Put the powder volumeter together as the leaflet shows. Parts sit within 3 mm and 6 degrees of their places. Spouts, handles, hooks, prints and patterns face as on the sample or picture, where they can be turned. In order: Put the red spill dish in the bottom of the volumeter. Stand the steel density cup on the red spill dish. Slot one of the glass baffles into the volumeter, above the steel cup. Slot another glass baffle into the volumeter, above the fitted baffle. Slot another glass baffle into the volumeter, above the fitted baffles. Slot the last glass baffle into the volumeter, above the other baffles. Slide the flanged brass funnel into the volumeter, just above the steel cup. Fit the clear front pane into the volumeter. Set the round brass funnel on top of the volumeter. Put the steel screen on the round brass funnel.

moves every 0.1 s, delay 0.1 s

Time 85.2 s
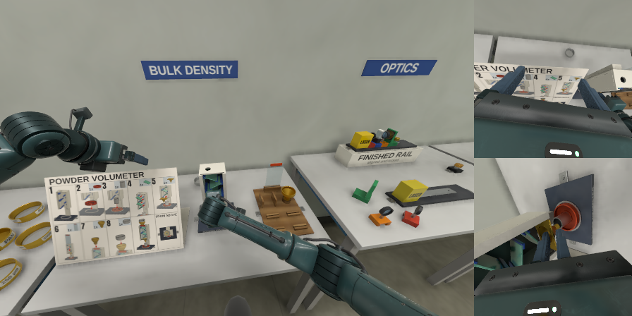C533 R480623355490573567509568427013e553596289 L419565349503570571600500496107e372557258

R502497488
R501501488
R500504494
R500505500
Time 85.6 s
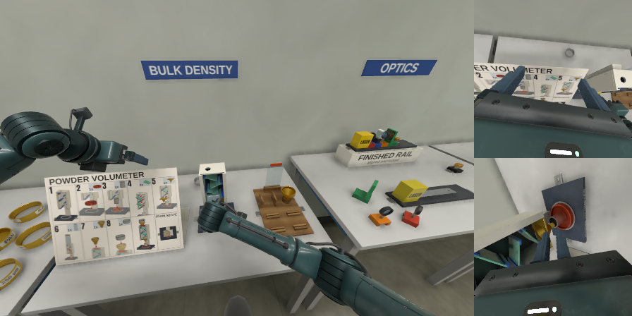C533 R480622350490573567509568427013e555597288 L419565349503570571600500496107e372557258

R500504506
R499501509
R499500509
R499500508
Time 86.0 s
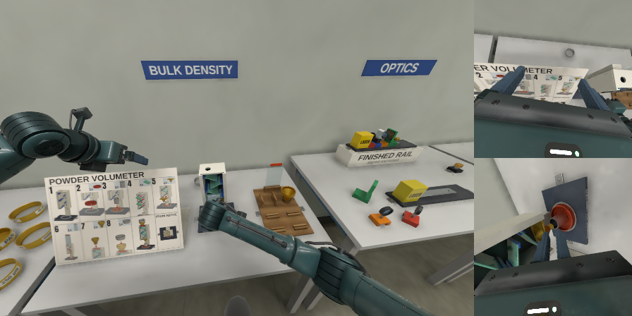C533 R480624353490573567509568427013e554597288 L419565349503570571600500496107e372557258

R499500506
R499500503
hold
R500500502
hold
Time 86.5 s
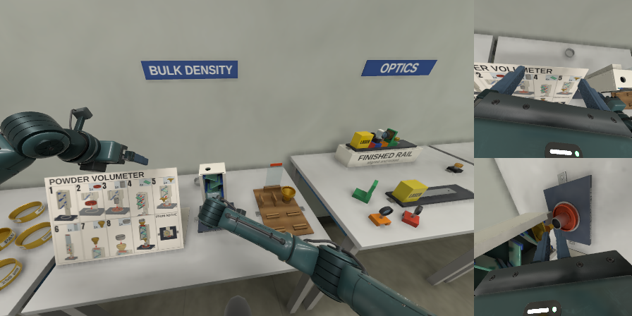C533 R480624355490573567509568427013e553596289 L419565349503570571600500496107e372557258

hold
R501500494500500500500
R503500486500499500500
R509499482501496496500
R517496484502493492500
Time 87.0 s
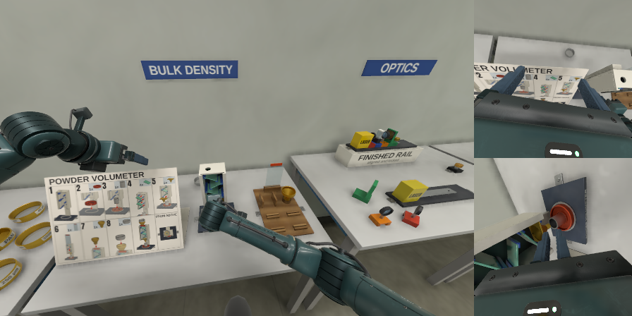C533 R481623351490573567510568427013e555597288 L420565349503570571600500496107e372557258

R526493492503490489500
R533491500503488487500
R535490507503487486500
R535490512503487486500
